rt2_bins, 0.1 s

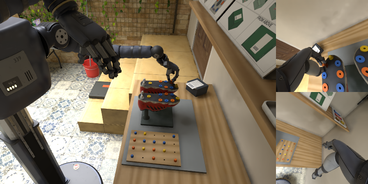R 438 55 613, 0 0 -100, 100 0 0, 96, tips 15 -12 123, 21 106 124, 4 106 125, -13 107 122, -28 104 102. L 492 656 220, 0 0 -100, -77 -64 0, 7, tips 15 -35 125, 24 -56 126, 6 -57 125, -10 -42 58, -22 -42 52. Base. Camera 718 -269 843, -35 71 -61, 89 45 0

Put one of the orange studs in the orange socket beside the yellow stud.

0 128 128 128 128 128 128 0 128 128 128 128 128 128 128 128 128 128 128 128 128 128 128 128 128 128 128 128 128 255 128 128 128 128 128 128 128 128 128 128 128 128 128 128 128 128 128 128
